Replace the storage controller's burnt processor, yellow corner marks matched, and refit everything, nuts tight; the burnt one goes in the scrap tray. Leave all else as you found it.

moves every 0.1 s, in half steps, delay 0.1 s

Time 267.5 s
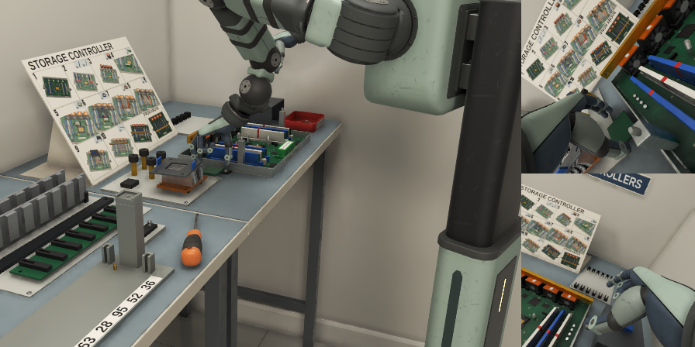C521 R508573652472587459412494547041t513503605i513576605m505536562r492534555e595493632 L479612563495600496596504471055t513495605i520427605m506427606r492466556e486512528

L497524497
L499514497
hold
hold
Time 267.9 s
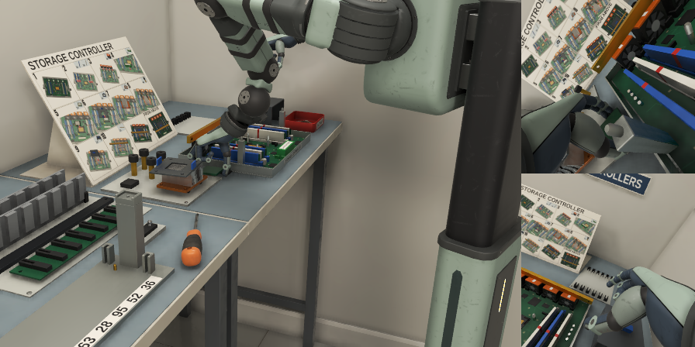C521 R508573652472587459412494547041t513503605i513576605m505536562r492534555e595493632 L478617564494600495596504472055t513495605i520427605m506427606r492466556e486516530

Lt500498500i500501500m500502500
Lt500495500i500505500m500505500
hold
Lt500496500i500505500m500505500
Lt500496500i500505500m500506500
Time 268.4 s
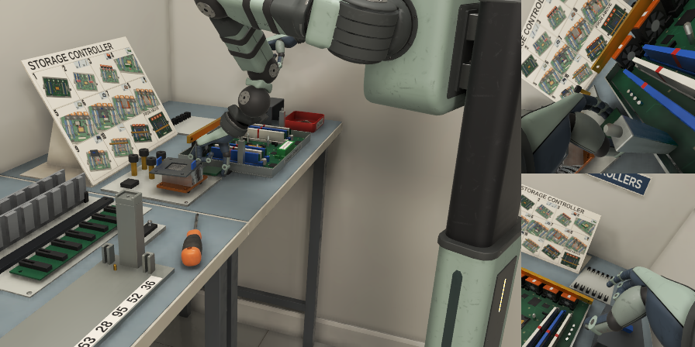C521 R508573652472587459412494547041t513503605i513576605m505536562r492534555e595493632 L478617564494600495596504472047t513491605i520431605m506432606r492466556e486516530

Lt500496500i500505500m500506500
Lt500496500i500505500m500506500
Lt500499500i501500500m500501499
Lt500493499i500502499m500503498r500500499
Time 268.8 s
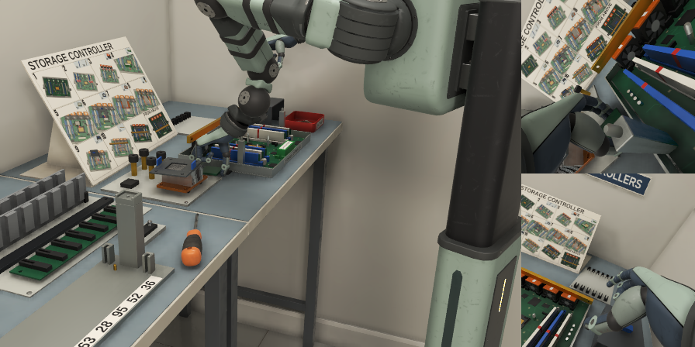C521 R508573652472587459412494547041t513503605i513576605m505536562r492534555e595493632 L478617564494600495596504472042t513490605i520435606m506436606r492466556e486516530

Lt501487498i500504499m499505498r500500497
L501498496t501484498i499507499m499508498
L501490496t501486498
L501480498t500488498i499508499m500508498r500500498
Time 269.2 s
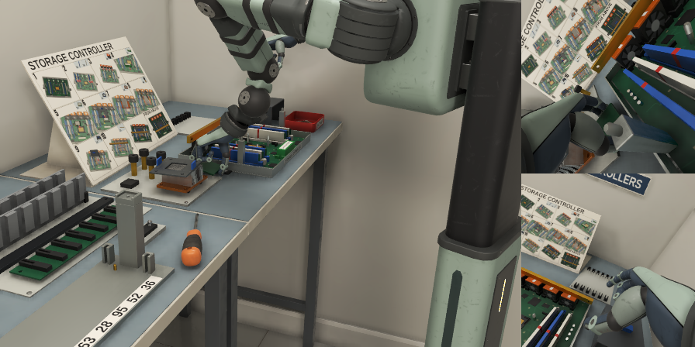C521 R508573652472587459412494547041t513503605i513576605m505536562r492534555e595493632 L478617563494600495596504472029t513481604i520438605m505440604r492466553e486516530

L501474498t500492498i500508499m500506499r500500498
L501472498t500497500i500504500m500504500r500500498
L501480498t500501501i500501501m500501502r500500498
Lt500498500m500500501r500500498
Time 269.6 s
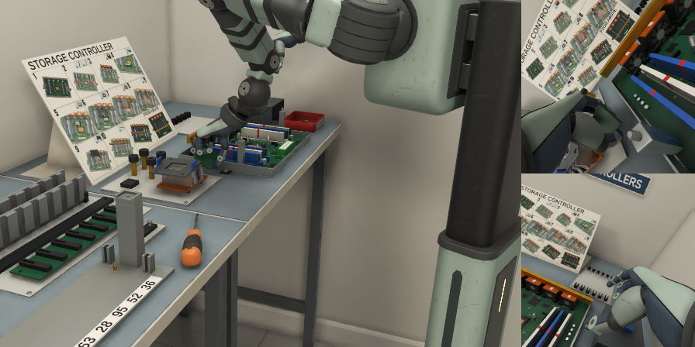C521 R508573652472587459412494547041t513503605i513576605m505536562r492534555e595493632 L478611564494600496596504472018t513476603i519445604m505447603r492466551e486512529

Lt501496499i500501500m500501500r500500498
Lr500499498
Lt501493498i500504499m500504499
Rt500498500i500502501m500500504
